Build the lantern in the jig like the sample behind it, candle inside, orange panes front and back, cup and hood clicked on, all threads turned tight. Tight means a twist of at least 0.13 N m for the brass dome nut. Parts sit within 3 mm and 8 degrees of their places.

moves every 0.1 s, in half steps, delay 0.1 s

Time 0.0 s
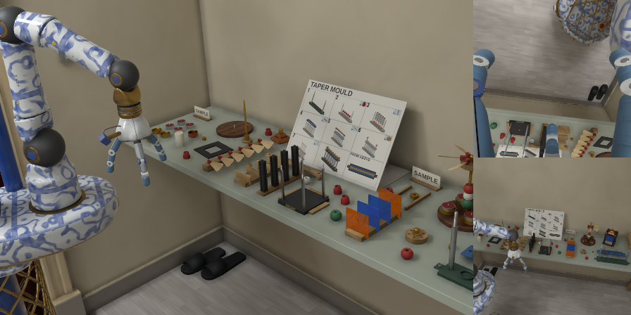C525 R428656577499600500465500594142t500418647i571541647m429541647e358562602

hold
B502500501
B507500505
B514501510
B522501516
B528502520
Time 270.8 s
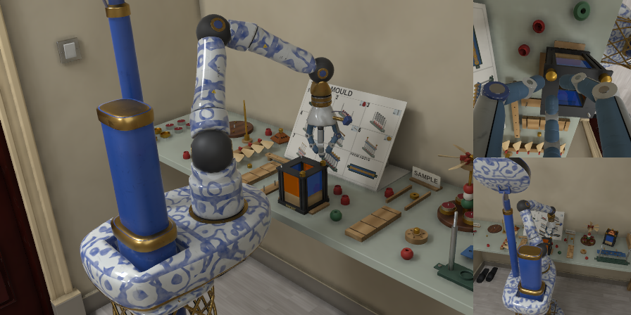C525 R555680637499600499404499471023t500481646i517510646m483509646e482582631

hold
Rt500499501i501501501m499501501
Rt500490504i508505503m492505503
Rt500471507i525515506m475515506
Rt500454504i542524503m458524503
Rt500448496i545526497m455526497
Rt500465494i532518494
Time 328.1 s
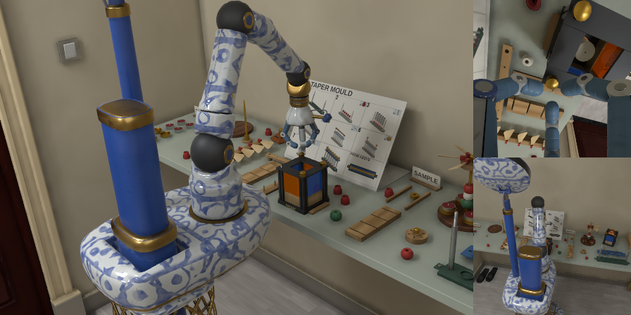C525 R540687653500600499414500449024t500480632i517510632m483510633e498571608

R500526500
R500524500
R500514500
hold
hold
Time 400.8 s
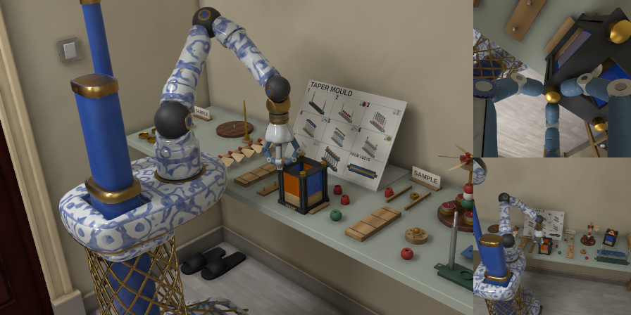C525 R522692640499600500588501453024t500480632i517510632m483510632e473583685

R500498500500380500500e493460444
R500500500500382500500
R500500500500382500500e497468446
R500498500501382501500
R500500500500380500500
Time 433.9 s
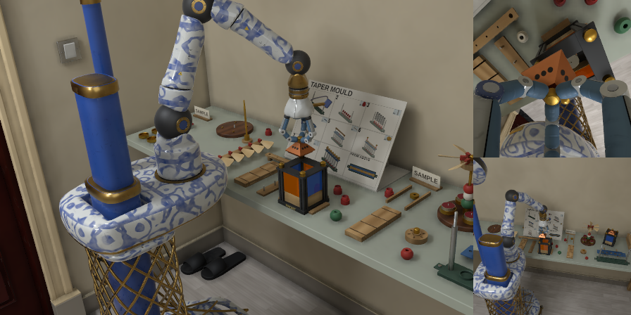C525 R538677644499600502464501407012t500486632i512507632m487507631e473568650

R505504458499498501500
R503500479
hold
hold
hold
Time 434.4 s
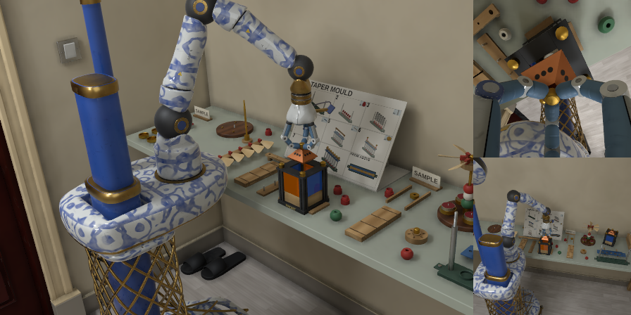C525 R539677638498600501465501406012t500486632i512507632m487507631e474568649

R497510503499500499500
R496522504
R497526503
R499524501
R500514500
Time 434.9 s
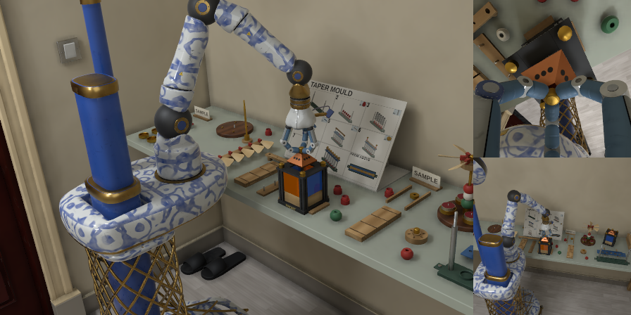C525 R538682638499600501465500406012t500486632i512507632m487507631e476569651

hold
hold
R500502500t500507496i489494492m511492492
R500508500500498500500
R500510500
R500508500
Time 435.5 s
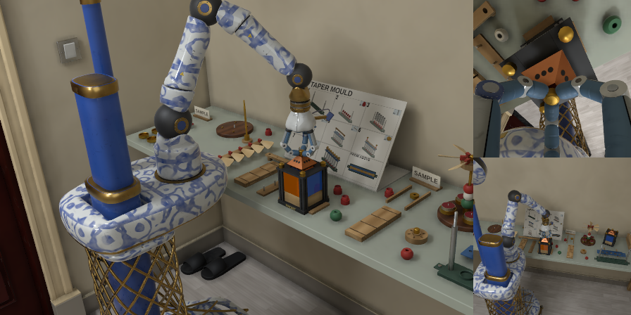C525 R538684638499600501465500406012t500486632i512507632m487507631e478570651

hold
hold
hold
R497494500
R499486499
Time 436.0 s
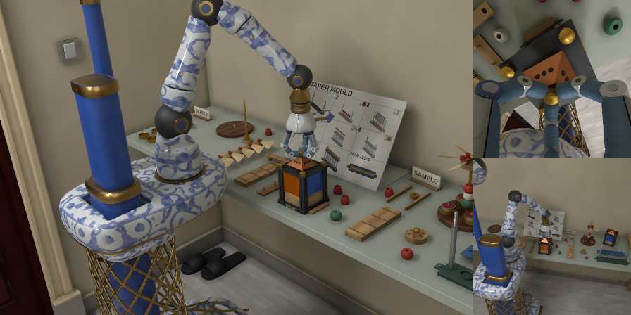C525 R539684638499600501466500406012t500486632i512506631m487506631e478570651

R500482500
R500482500
R500488500
hold
hold
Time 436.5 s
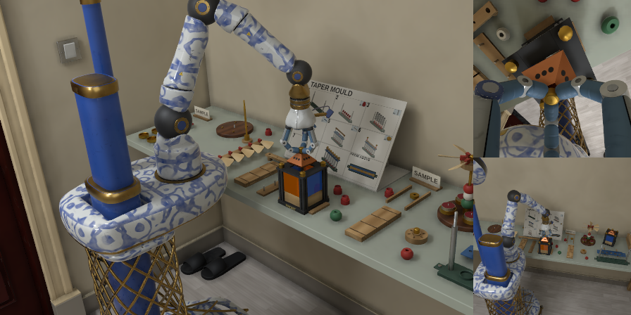C525 R538681638499600501466500406012t500486632i512506631m487506631e476569650

hold
R500504500501500499500
R500508500504498496500
R499508499504496496500
R499506499504496496500
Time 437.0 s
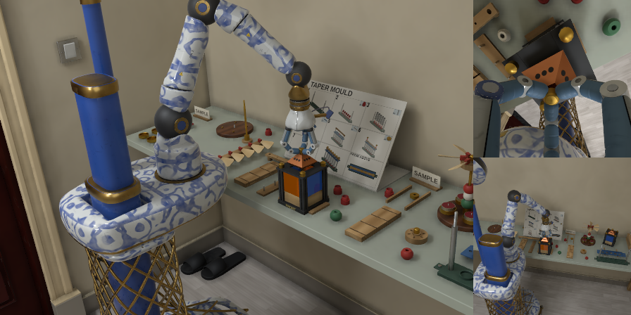C525 R538682638501600503467503406012t500486632i512506631m487506631e476569650

R500504500
hold
hold
Rt500508495i490493493m511494493
hold
R499500499
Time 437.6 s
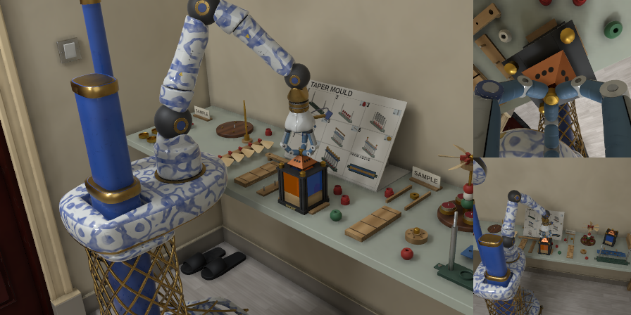C525 R538683638502600504468505405012t500486632i512506632m487506631e476569649

hold
hold
R500500500
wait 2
R500504500
R500508500
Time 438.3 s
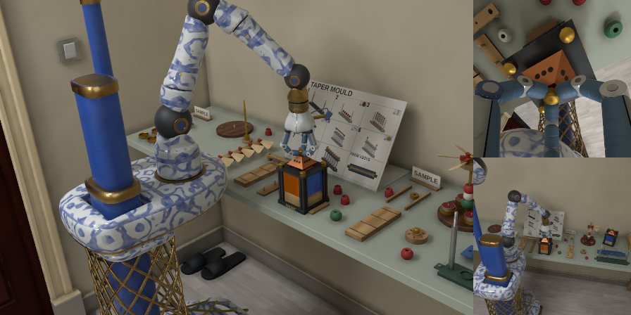C525 R538683638502600504468505405012t500486632i512506632m487506632e476569649

R500508500
R500508500
hold
hold
hold
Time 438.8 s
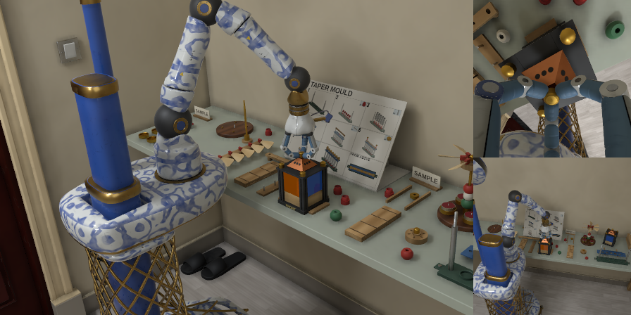C525 R538685638502600504468504405012t500486632i512506632m487506632e477569650

R500508500
R500514500
R499520499
R499526499
R499530501t500508496i490495494m511495494
R499534501
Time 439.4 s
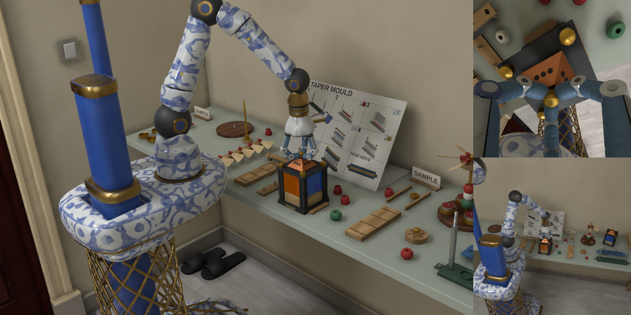C525 R538686638502600504468505406011t500486630i512505629m488506629e478570650

R499532501
R499530501500500503500
hold
Rm510495498
hold
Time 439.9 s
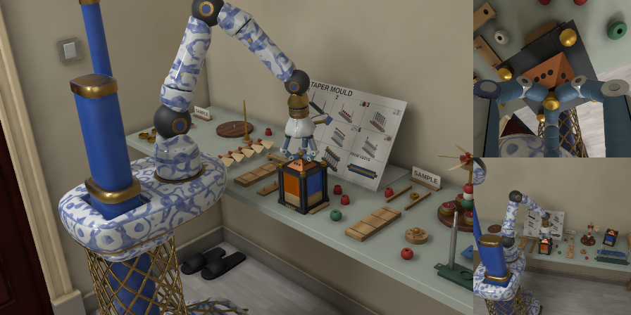C525 R538687638502600504467505406011t500486628i512505627m488506626e479570650

R497530500
R499532501
R499536501
R499538501
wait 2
R497526500
R497514500
R497504500
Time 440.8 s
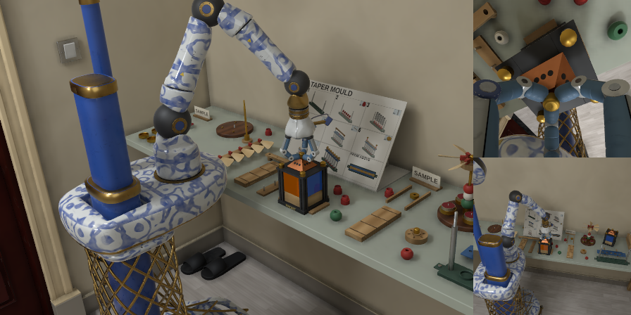C525 R538687638502600504467505406011t500486628i512505627m488506626e479570650

R497498500
R500496500
R500494500
R500494500i489495493m511494493
R500492500
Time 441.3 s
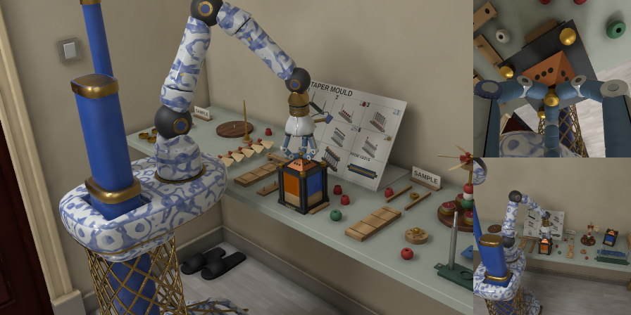C525 R538685638501600504468504406012t500486632i512506631m487507631e478570650

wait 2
R499498499
R499500499
R499504499
R500506500t500507496i491495494m509495494
Rt500502499i497498499m503498499
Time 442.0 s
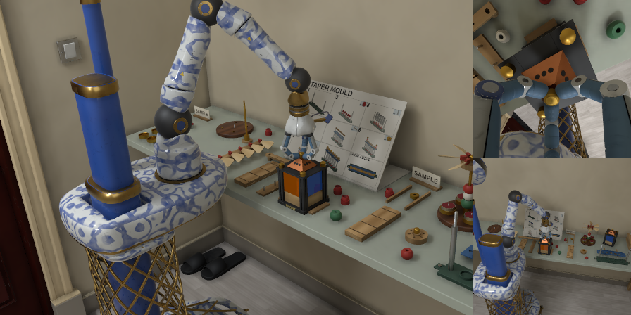C525 R538686638502600504467505406012t500486632i512506631m488507631e478570650

Rt500499500i500500501m500500501
Rt500498500i501501500m499501500
Rt500498500i502501500m499501500
Rt500498500i502502500m498501500
Rt500494500i505503500m495503500
Rt500493501i506504501m493504501
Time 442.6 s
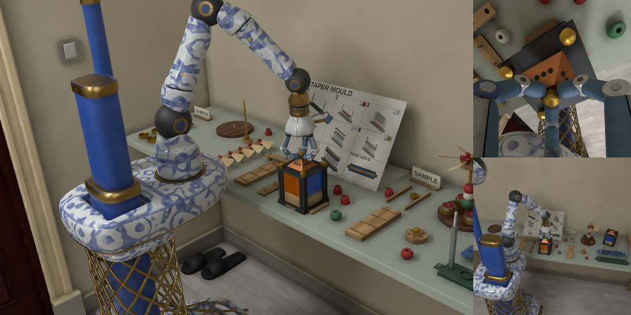C525 R538686638501600504467505406018t500483632i515508632m485508631e478570650

Rt500494500m495503501
Rt500498500m498502501
hold
hold
R500488500
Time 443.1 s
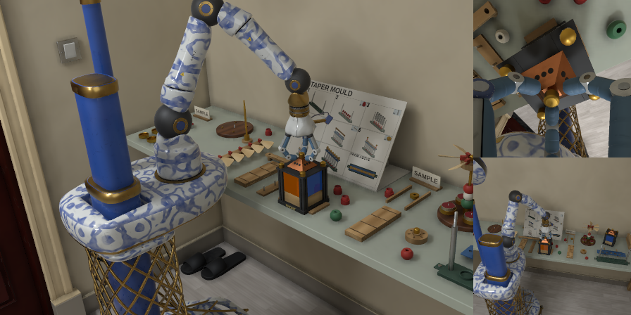C525 R538686638501600504467505406030t500477633i520511632m480512632e478570650

R499474499
R496454498
R493440495t500498500i502502500m498501500
R482432486t500492500i507505500m493504500
R469432471t500489504i511507506m489506506
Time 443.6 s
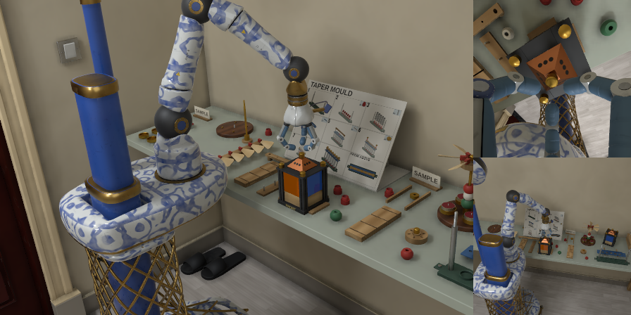C525 R537674637502600504468505406035t500474632i522513632m478513632e469566645

R454436458t500486510i514508512m486508512
R448444450t500488512i512506512m488507512
R450452453t500493508m493504507
R457462461
R466472471
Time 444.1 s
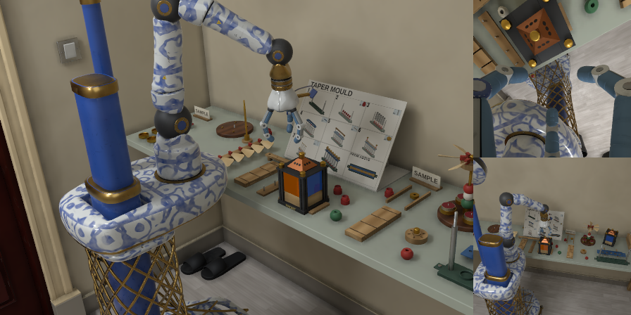C525 R524660626502600505468505405069t500459646i538521646m462522645e450562632

R477482480
R489490491t500498500
hold
hold
hold
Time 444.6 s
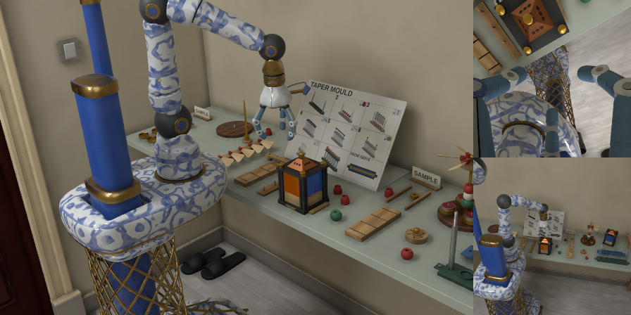C525 R521657623502600504468505405070t500457646i538521646m462522645e446562629

hold
hold
hold
hold
hold
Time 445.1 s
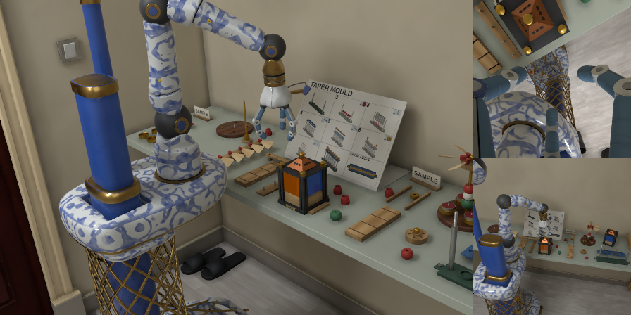C525 R521657623501600504468505405071t500457646i538521646m462522645e446562629

hold
hold
hold
hold
hold
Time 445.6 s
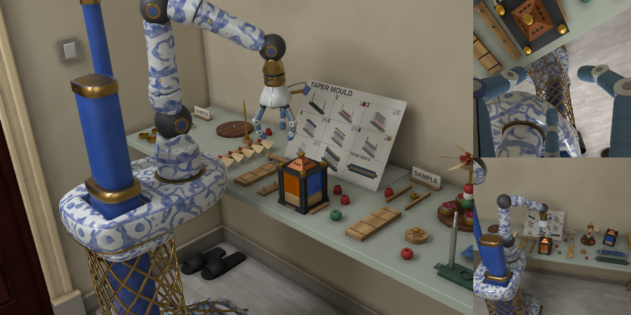C525 R521657623501600504468505405071t500457646i538521646m462522645e446562629

done
